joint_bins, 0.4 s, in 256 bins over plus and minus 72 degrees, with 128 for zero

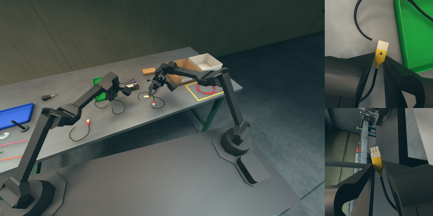R joints 29 40 65 68 106 129, 367 -90 171, -75 60 -28, 50 24 -83, 13. L joints 41 55 34 -21 95 -67, 532 150 47, 18 31 -93, 95 -30 8, 14. Camera -132 -20 653, 63 -17 -76, -26 -96 0

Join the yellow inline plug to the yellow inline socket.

130 130 122 130 128 132 11 134 89 178 112 87 82 15
